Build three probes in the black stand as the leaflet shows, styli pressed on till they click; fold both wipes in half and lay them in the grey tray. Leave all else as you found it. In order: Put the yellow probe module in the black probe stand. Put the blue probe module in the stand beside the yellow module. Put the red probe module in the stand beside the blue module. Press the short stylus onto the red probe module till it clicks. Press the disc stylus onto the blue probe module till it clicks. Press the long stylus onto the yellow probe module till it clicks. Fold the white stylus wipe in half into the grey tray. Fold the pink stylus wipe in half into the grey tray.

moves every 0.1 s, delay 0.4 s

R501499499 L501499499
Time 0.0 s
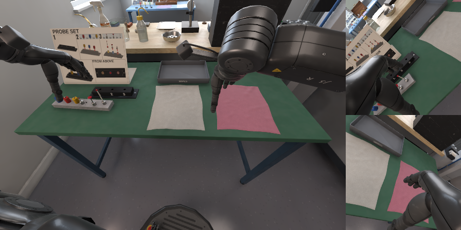C549 R530570328500600500530500595096t515488623i521606624m504606625r487607622l472604602e595532275 L418560334500600500470500405096t515512623i521394624m504394625r487393622l472396602e368562271

hold
Li501500500r500511501l500502501
Li502500500m501500500r500542494l502524507
Li502500500m502500500r502563467l506554496
Lr503548448l507560467
Ll504536455
Ll501509467
Ll500499488
Li500502501r500500495l501499494
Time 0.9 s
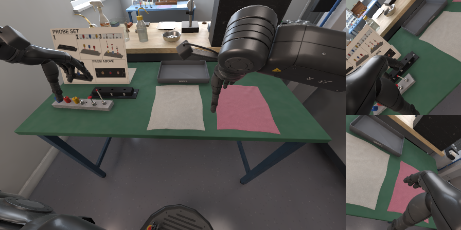C549 R530570328500600500530500595096t515488623i521606624m504606625r487607622l472604602e595532275 L418560334500600500470500405096t515512623i523395624m505394625r489452600l476440604e368562271

R507499495 L497500501500499500500t500494501i500509501m500506500
R517499488 L492503506500497500500t500489501i500514501m500512500
R531499481 L485506512500495500500t500489501i501512500m500512500
R541499474 L479509517500494500500t500488500i501510500m500512500
R548499470 L474512520501492500500t500488500i500511500m500512500
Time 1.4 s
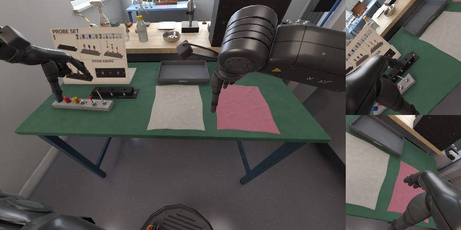C549 R530570328500600500530500595096t515488623i521606624m504606625r487607622l472604602e595532275 L418560334500600500470500405096t515512623i523396625m506394625r490460568l479461561e368562271

R549499469 L471513522501491501500t500488500i500511500m500512500
R550499469 L469514524500491501500t500488500i500511500m500512500
R549500470 L468514525500491501500t500489500i500510500m500512500
R549500470 L469514524500491500500t500490500i500506500m501505500
R550499469500500500500 L469514525501490500500t500498500i500504500m501505500
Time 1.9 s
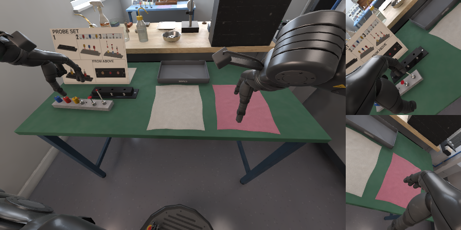C549 R550570316500600500530500595096t515488623i521606624m504606625r487607622l472604602e614535258 L406565344500600500482500402058t515491624i524419626m506416625r490460566l479461559e369567270

R551499469 L469514525501490501500t500497500m500503500
R551499469 L469514525501490501500i500502500m500502500
R551500469 L469514525501491501500t500492499i499504499m500504499r500499498l500499498
R550500469 L469514525501491500500t500498500i500501500m500501500r500499500l500499500
R550500469 L470513525500491500500t500501500i500498500m500499500r500500501l500500501
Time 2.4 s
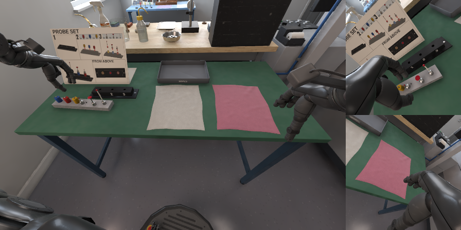C549 R572570302500600500530500595096t515488623i521606624m504606625r487607622l472604602e627540237 L392572356501600500496500400037t515480624i524429626m507428625r490460566l479461559e369567270

R550499470 L470513525500490500500
R550499471 L473514521501491501500m500499500
R548500472 L479518516502494501500e502473504
R540500476 L488519511501496500500
R529500482 L496517506501498500500
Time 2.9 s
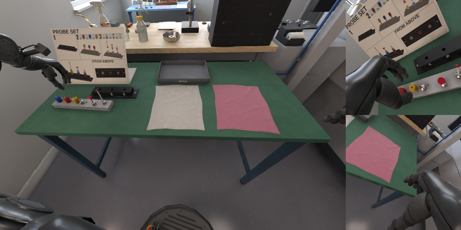C549 R600570285500600500530500595096t515488623i521606624m504606625r487607622l472604602e632548198 L374581370501600499514499401033t515477624i524430625m506429625r490460566l479461560e367552271

R518500489e496505486 L500510503
R508500496e499504496 L501505501
hold
hold
hold
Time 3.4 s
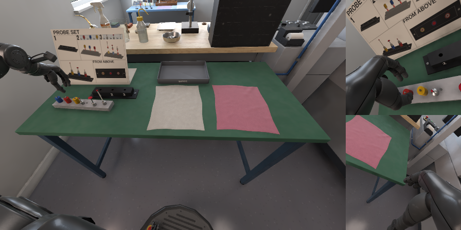C549 R617570274500600500530500595096t515488623i521606624m504606625r487607622l472604602e627551180 L368590375500600500520500402033t515477624i524429625m506429625r490460566l479461560e368545273

hold
hold
L501498500
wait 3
L505510498
L508522497499500500500
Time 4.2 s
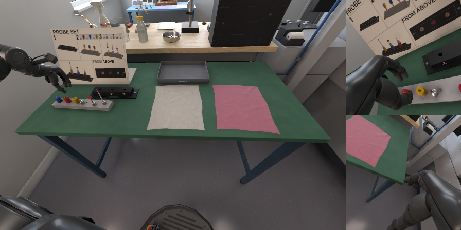C549 R618570274500600500530500595096t515488623i521606624m504606625r487607622l472604602e627552180 L368590375500600500520500402033t515477624i524429625m506429625r490460566l479461560e368545273

L507532497
L503535499
L501531499
L500521500
L500509500
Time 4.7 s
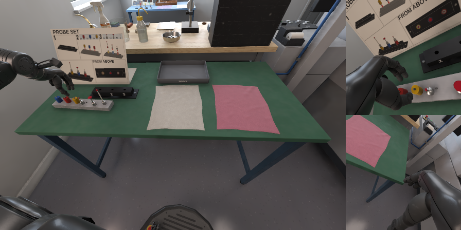C549 R618570274500600500530500595096t515488623i521606624m504606625r487607622l472604602e627552180 L370597374500600500520500402033t515477624i524429625m506429625r490460566l479461560e368548272

L500502500
L501500500
Lt500497500i500503500m500503500
Lt500495500i500505500m500505500
Li500505500m500505500
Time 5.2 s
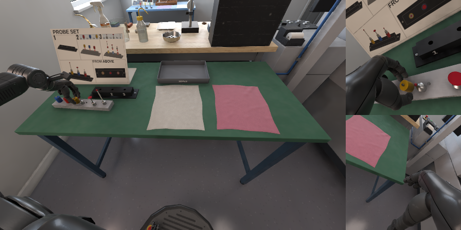C549 R618570274500600500530500595096t515488623i521606624m504606625r487607622l472604602e627552180 L370607374500600499520500402033t515477624i524429625m506429625r490460566l479461560e368548273

Lt500496500i500505500m500505500
Lt500496500i500505500m500505500
Lt500496500i500505500m500505500
Lt500501500i500506500m500501500
Lt500496499i500502499m500501499r500500499
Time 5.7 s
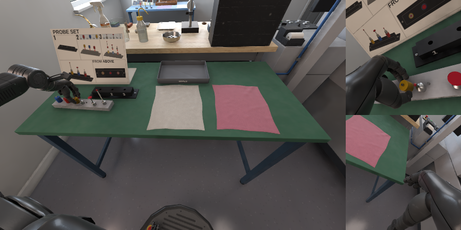C549 R618570274500600500530500595096t515488623i521606624m504606625r487607622l472604602e627552180 L370607374500600500520500402023t515473624i524435625m506435625r490460566l479461560e368548273

Lt501491497i499502498m500503498r500500497l500500498
Lt501490498
Li499503499m500504499r500500497l501500497
Lt501493499r500500497
Li500505499r500500497l501499497
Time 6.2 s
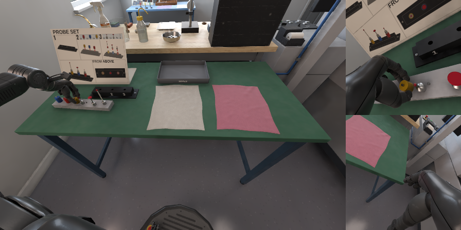C549 R618570274500600500530500595096t515488623i521606624m504606625r487607622l472604602e627552180 L370607374500600500520500402018t515471624i524438625m507437625r490460565l479461559e368548273

Lr500500497
hold
Lt500492497i499504499r500500497l500500498
L500495500t500491497l500500498
L500487500r499499498l500500498
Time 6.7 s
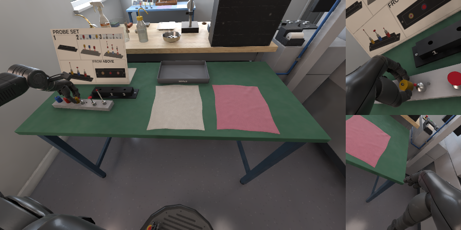C549 R618570274500600500530500595096t515488623i521606624m504606625r487607622l472604602e627552180 L370607374500600500520500402018t515470624i524438625m507438625r491460561l479460555e368548273

L501477501m499505498l500499498
L502469501
L507469506500496500500t501491498r500499499l500499499
L517478517500491500500i499505499
L526488526500487501500r500499499
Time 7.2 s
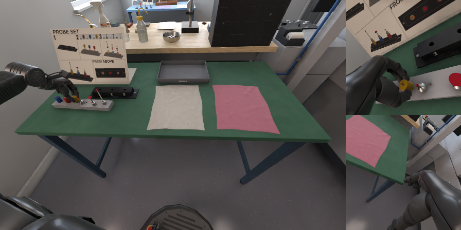C549 R618570274500600500530500595096t515488623i521606624m504606625r487607622l472604602e627552180 L370604374500600499520499402017t515470624i524438625m507437625r490460558l479460552e368549273

L533495533500485500500t501490498r500498499
L535497535501483500500t501489497i499505498
L535499535501483500500m500505498
L531500530501485500500
L522503521501489500500
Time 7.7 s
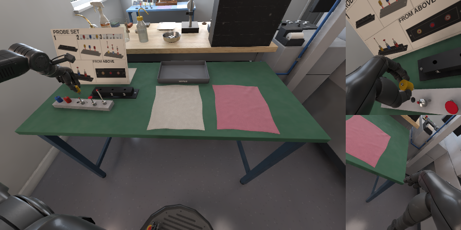C549 R618570274500600500530500595096t515488623i521606624m504606625r487607622l472604602e627552180 L377594381500600499533500406017t515470624i524438626m506438625r490458556l478459551e374533280

R500499499 L512505512501494500500
L504504505500497500500
hold
L500499499501500500500
hold
